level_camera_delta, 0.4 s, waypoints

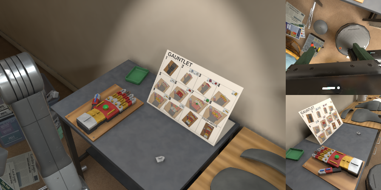R -396 916 747, 0 100 0, 92 0 -38, 110. Base. Camera 1057, 0 69 73, 100 0 0

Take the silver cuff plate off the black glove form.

R500500500 B547555368
